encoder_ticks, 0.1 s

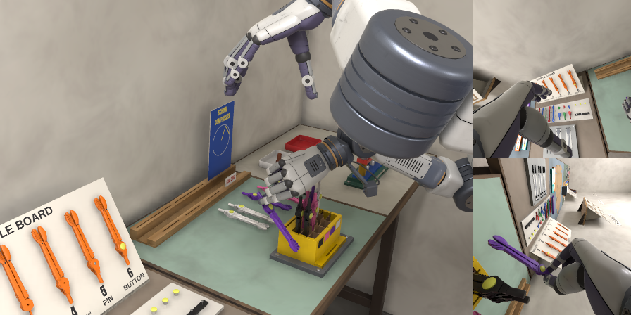R joints 3 23 -14 123 30 -53 -64, 539 -159 156, 77 -16 -61, 27 96 9, 0, tips 15 37 124, 16 55 126, 6 45 64, -10 42 57, -22 42 52. L joints 102 23 -74 106 69 -101 78, 523 20 432, 0 0 -100, -100 0 0, 96, tips 15 12 123, 21 -106 124, 4 -106 125, -13 -107 122, -28 -104 102. Torso joints 760. Base. Camera 444 787 643, 15 -91 -39, -98 -18 4
2078,2315,1890,3449,2389,1442,1319,0,15,37,124,16,55,126,6,45,64,-10,42,57,-22,42,52,3210,2308,1202,3250,2836,900,2933,96,15,12,123,21,-106,124,4,-106,125,-13,-107,122,-28,-104,102,760,0,0,2048

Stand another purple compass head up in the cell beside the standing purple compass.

1945,2318,1907,3566,2290,1531,1297,0,16,47,122,18,46,123,6,44,64,-10,42,56,-21,42,52,3210,2307,1202,3250,2836,900,2933,96,15,12,123,21,-106,124,4,-106,125,-13,-107,122,-28,-104,102,760,0,0,2048
